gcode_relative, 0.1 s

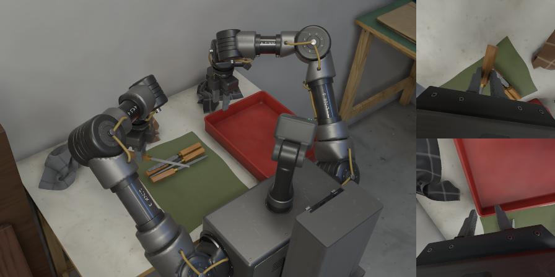R 534 -211 122, 0 0 -100, -100 2 0, 40. L 493 129 109, 0 0 -100, 62 -79 1, 19. Base. Camera -457 659 1212, 56 -46 -69, -61 -79 3

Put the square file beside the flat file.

T2 G91 G1 X-1.8 Y-6.8 Z0.9 A-0.2 B0.1 C3.7 S0.4
